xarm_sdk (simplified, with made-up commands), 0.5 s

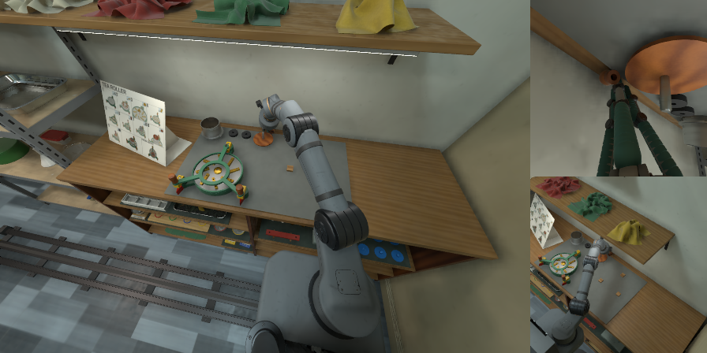R 811 323 27, 54 19 -82, -84 6 -54, 12. Base. Camera 12 182 675, 58 11 -81, 18 -98 0
arm.set_servo_cartesian([811.0, 322.8, 27.2, -146.9, 11.0, -87.3])
arm.set_gripper_position(79)
base.move(0.0, 0.0, 0.0)

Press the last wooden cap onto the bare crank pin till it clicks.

arm.set_servo_cartesian([810.3, 297.1, 27.9, -146.9, 11.0, -87.3])
